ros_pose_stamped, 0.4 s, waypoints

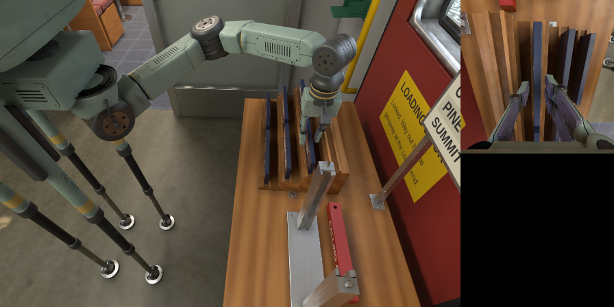R 777 36 126, 0 0 -100, -100 3 0, 28. Base. Camera 607 -476 652, -8 64 -77, 100 7 -4
pose: {position: {x: 0.7768, y: 0.0358, z: 0.1260}, orientation: {x: -0.697, y: 0.717, z: 0.001, w: 0.001}}
gripper: {position: 0.0283}
base: {forward: 0.0000, left: 0.0000, turn_left: 0.000}

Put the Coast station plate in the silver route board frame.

pose: {position: {x: 0.7763, y: 0.0363, z: 0.1256}, orientation: {x: -0.697, y: 0.717, z: 0.001, w: 0.002}}
gripper: {position: 0.0003}
base: {forward: 0.0000, left: 0.0003, turn_left: 0.000}
